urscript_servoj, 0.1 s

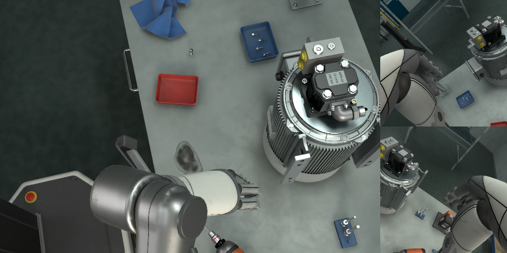R joints 87 68 -48 111 -102 95 -119, 557 -179 675, 0 0 -100, 100 0 0, 104, tips 9 -10 133, 25 112 135, 7 113 135, -11 113 131. L joints 68 83 -35 133 80 -91 66, 554 296 672, 0 0 -100, -100 0 0, 87, tips 9 10 133, 20 -112 135, 5 -73 125, -13 -79 128. Torso joints 882. Camera 519 -333 1492, 4 33 -94, 97 -22 -4
servoj([1.5255, 1.1861, -0.8376, 1.9428, -1.7729, 1.6642, -2.0848]) # right
rq_move(0) # right
set_thumb([0.009, -0.010, 0.133]) # right
set_index([0.025, 0.112, 0.135]) # right
set_middle([0.007, 0.113, 0.135]) # right
set_ring([-0.011, 0.113, 0.131]) # right
servoj([1.1845, 1.4422, -0.6098, 2.3207, 1.3980, -1.5867, 1.1498]) # left
rq_move(42) # left
set_thumb([0.009, 0.010, 0.133]) # left
set_index([0.020, -0.112, 0.135]) # left
set_middle([0.005, -0.073, 0.125]) # left
set_ring([-0.013, -0.079, 0.128]) # left
set_torso([0.882])

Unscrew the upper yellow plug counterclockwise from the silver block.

rq_move(76) # left
set_index([0.017, -0.113, 0.135]) # left
set_middle([0.007, -0.047, 0.085]) # left
set_ring([-0.011, -0.043, 0.074]) # left
